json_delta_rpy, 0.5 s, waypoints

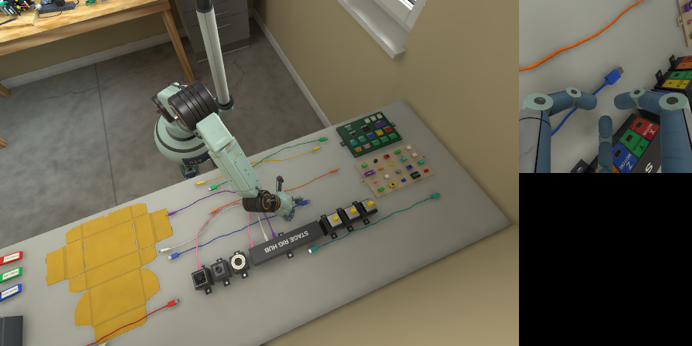R 475 302 51, 0 59 -81, 88 39 28, 25, tips 0 -20 132, 18 10 132, -18 11 133. Base. Camera 742 89 1019, -42 13 -90, 38 93 -4

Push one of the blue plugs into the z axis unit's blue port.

{"arm": {"position": {"x": -0.8, "y": 42.0, "z": -43.6}, "thumb": {"thumb_x": 0.0, "thumb_y": 0.1, "thumb_z": 0.0}, "index": {"index_x": 0.2, "index_y": 0.1, "index_z": 0.1}, "middle": {"middle_x": -0.7, "middle_y": 0.4, "middle_z": -0.1}}}
